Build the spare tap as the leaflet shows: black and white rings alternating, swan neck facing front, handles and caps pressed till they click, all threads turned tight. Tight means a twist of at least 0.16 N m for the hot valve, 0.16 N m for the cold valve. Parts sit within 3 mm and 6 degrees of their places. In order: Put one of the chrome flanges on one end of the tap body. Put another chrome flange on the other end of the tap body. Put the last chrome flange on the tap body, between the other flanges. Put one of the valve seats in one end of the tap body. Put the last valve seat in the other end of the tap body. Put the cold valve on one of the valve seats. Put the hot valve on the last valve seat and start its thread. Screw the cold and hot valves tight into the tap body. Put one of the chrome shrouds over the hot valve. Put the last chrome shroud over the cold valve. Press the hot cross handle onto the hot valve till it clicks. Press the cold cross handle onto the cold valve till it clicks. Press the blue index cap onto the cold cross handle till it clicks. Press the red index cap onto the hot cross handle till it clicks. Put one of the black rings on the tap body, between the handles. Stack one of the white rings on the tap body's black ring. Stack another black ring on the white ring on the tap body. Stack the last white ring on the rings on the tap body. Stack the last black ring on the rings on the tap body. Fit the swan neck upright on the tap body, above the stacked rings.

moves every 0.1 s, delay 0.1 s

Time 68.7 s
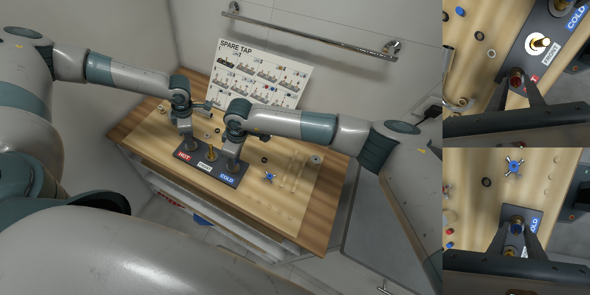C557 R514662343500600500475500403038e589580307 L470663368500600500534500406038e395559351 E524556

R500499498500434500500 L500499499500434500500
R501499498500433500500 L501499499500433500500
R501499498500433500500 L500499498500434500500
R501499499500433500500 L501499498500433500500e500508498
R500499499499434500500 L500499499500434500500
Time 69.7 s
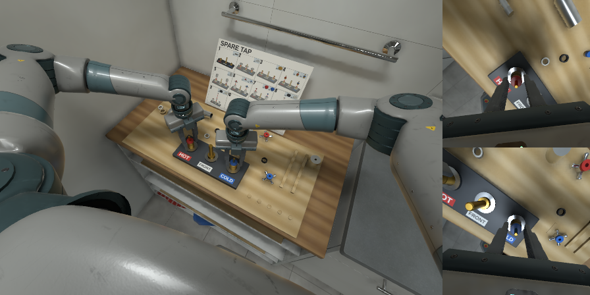C557 R514663343500600500599500515038e588567311 L470663368500600500573500569038e393566349 E524556

R500499498500447500500 L501499499500447500500
R500499498500469500500 L501499498500469500500
L501499499
R501498499500497500500
R501499499
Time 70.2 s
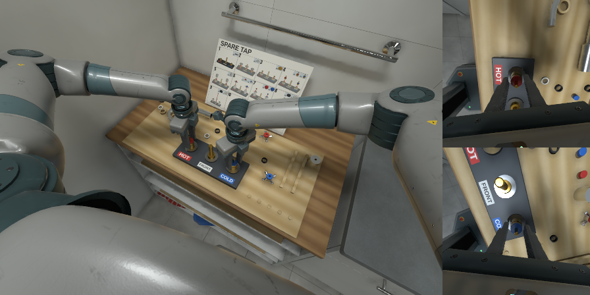C557 R514663343500600500581500559038e587565312 L470663368500600500534500594038e392568348 E524556

hold
R500499499500500500475 L500499498501500500475
hold
hold
hold
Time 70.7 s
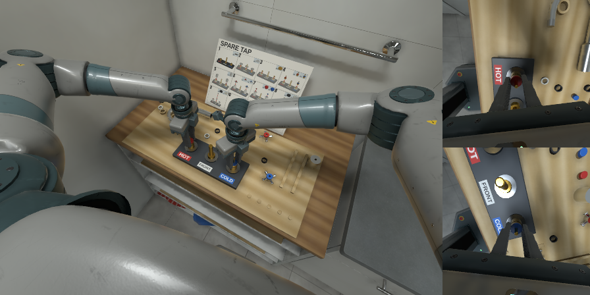C557 R514663343500600500581500559027e587565312 L470663368500600500534500594027e392568348 E524556

hold
R501499499500514500500 L500499498500513500500
R501499499500536500500 L500499498500535501500e505494505
R501499499500555500500 L500499498500554501500
R501499499500563500500 L500499498500564500500
R501499499500565500500 L500499498500566500500
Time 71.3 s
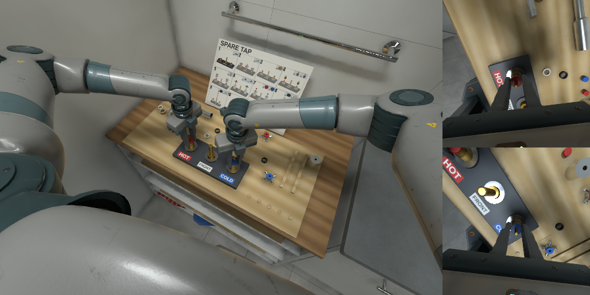C557 R514663343500600500599500511027e587567311 L470663368500600500576500566027e393566349 E524556

R501499499500566500500 L500499498500567500500e505491505
R501499499501567500500e504517494 L500499498500566500500
R501499499501567500500 L500499499500566500500
R501499499500567500500 L500499499500566500500
R502499499500566500500 L500499499500567500500
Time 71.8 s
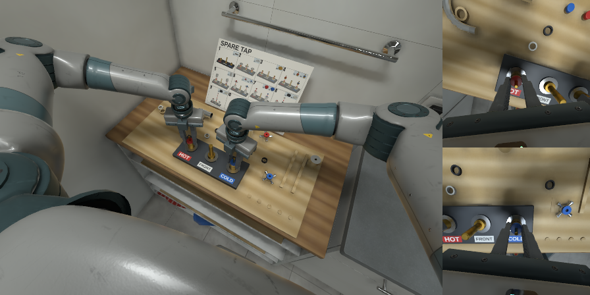C557 R513663343500600500564500423027e589574309 L470663368500600500596500473027e394562350 E524556

R502499499500566500500 L501499499500567500500e504493504
R502499499500566500500 L501499499500566500500
R502499499500567500500 L501499498500566500500
R502499498500567500500 L501499498500566500500e504492504
R502499498500567500500 L501499498500567500500
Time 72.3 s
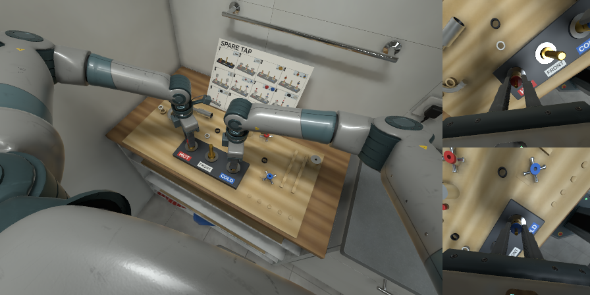C557 R514663343500600500471500404027e590581306 L470663368500600500531500405027e395560351 E524556

R502499498500566500500 L501499498500567500500
R502499498500566500500 L501499498500567500500e504491504
R502499498500566499500 L501499498500566500500
R502499498500566500500 L501499498500566500500
R501499498500566500500 L501499498500566500500
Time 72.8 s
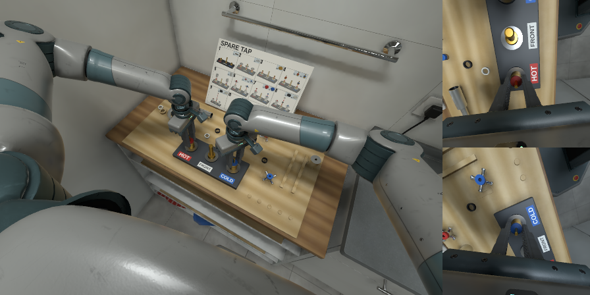C557 R514663343500600500404500471027e589589303 L470663368500600500437500422027e397556353 E524556

R501499498500567500500 L501499498500567500500e505491504
R501499498499567500500 L501499498500567500500
R501499498499567500500 L501499498500566500500
R501499498500566500500 L501499498500566500500
R501499498500558500500 L501499498500558500500
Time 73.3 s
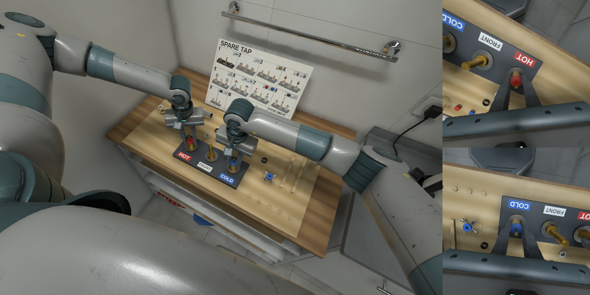C557 R514663343500600500424500564027e587598298 L470663368500600500400500510027e398552354 E524556

R501499498500545500500 L501499498500546500500e505495503
R501499498500529500500 L500499498500529500500
L500499498500515500500
hold
hold
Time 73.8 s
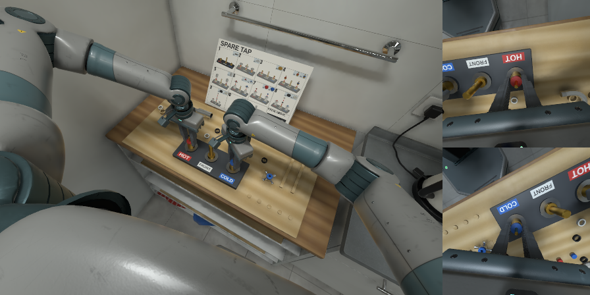C557 R514663343500600500457500590027e585603296 L470663368500600500414500550027e399551355 E524556

hold
R500499498500501500511 L500499498500501500511
hold
hold
hold
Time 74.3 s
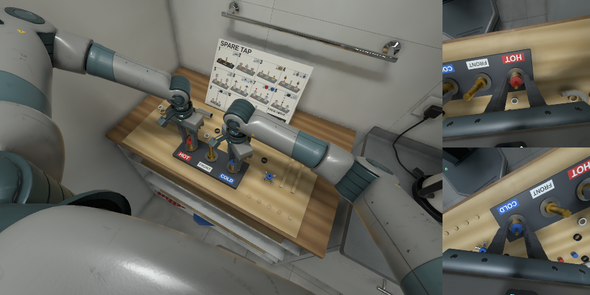C556 R514663343500600500458500591038e585603296 L470664368500600500414500551038e399551355 E524556

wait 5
R500498498
hold
hold
R500499499
hold
hold
R500490499500488500500 L501489499500488500500
R501477499500470500500 L501475499500469500500
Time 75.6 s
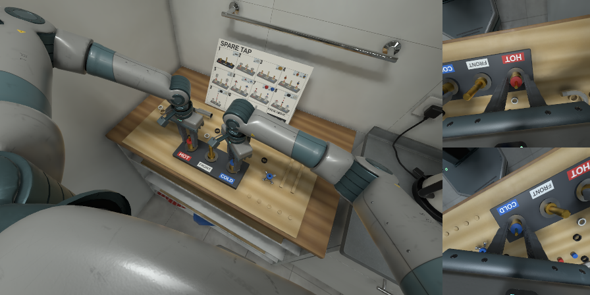C556 R513663343500600500458500591038e585602297 L470663368500600500414500551038e399551355 E524556

R507465499500453500500 L507463501500452500500e497488499
R517462500500445500500 L517460504500444500500e506486504
R531469501500443500500 L532468509500442500500
R544481502500443500516 L545481513500441501516
R552492502499443500500 L554494516499441501500
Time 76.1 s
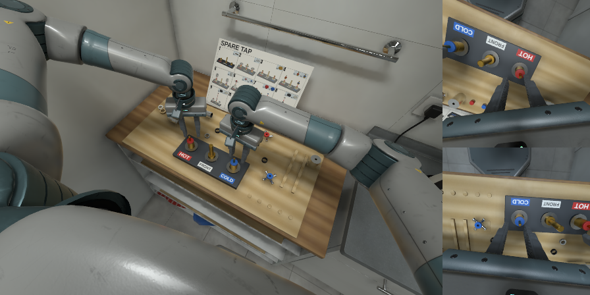C556 R520650344500600500409500542038e596588301 L477650370501600500402501482038e403547357 E524556

R555498503499443500500 L557501518500441500500e553508521
R556501503499443500500 L557504518500441500500
R555502503500443500500 L556506518501441500500
R555504502500443500500 L555507517501441500500
R555504503500443500500 L556509518501442500500e556515510
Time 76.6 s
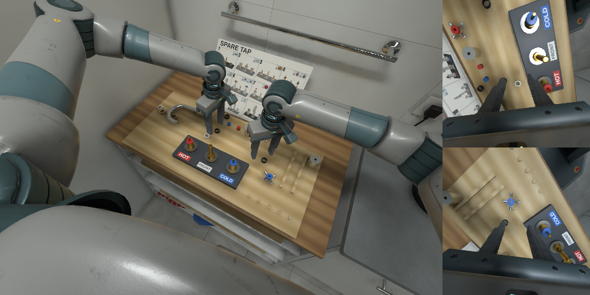C557 R543650345500600500409500459054e614578295 L500651378499600499451499413054e426552365 E524556

R555506503500443500500 L556510517501442500500e556515507
R555506503500443500500 L556512518501442499500e559515505
R554508503500443500500 L552513516501441500500
R554508503500443500500 L547514515501441500500
R554509503500443500500 L538512512501441500500
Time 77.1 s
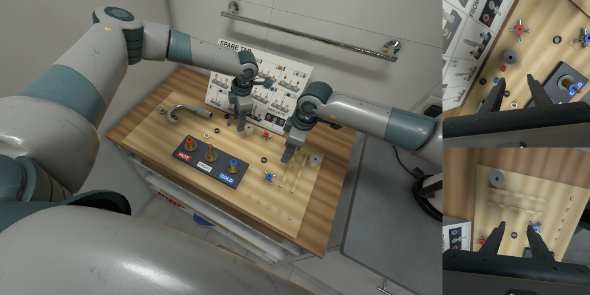C557 R566653347500600500470500405054e627572287 L524656386499600499536500407054e449558366 E524556

R554510503500442500500 L527512508501442499500
R552511503500442500500 L515509504501454499500e519510497
R547511503500443500500 L506505501501473499500e512505499
R538511502500443500500 Le506500500
R528511501500443500500
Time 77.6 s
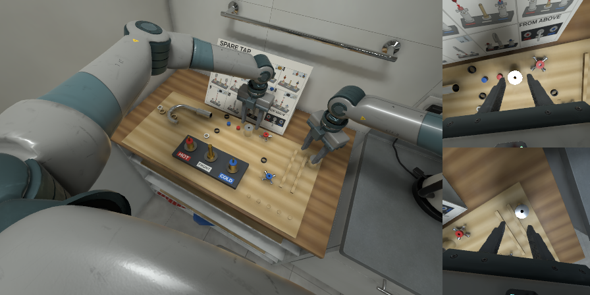C557 R588658349500600500552500415054e635569280 L533661389500600500586500449054e457562366 E524556

R517508500500454500500
R508504499500473499500 L499499500500500500500
hold
L500499499
hold
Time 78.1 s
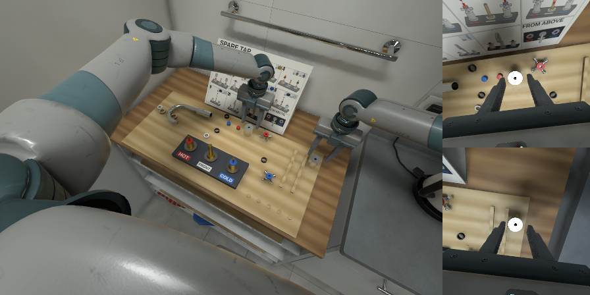C557 R594660349500600500586500450054e636568279 L533660389500600500586500450054e457561366 E524556

hold
hold
L499499499
L498499499
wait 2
L499499499
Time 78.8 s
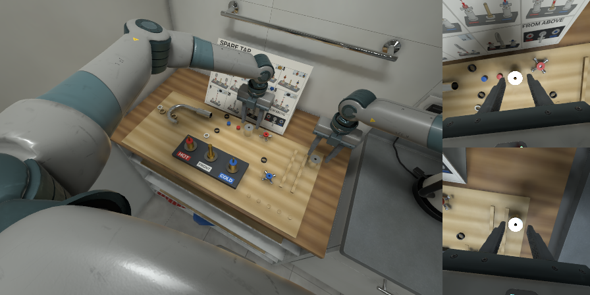C557 R594660349500600500586500449054e636568279 L533660389500600500586500450054e456561366 E524556

R500499499
hold
L499501499
L498508499
L496516499
L497518499
L498516499
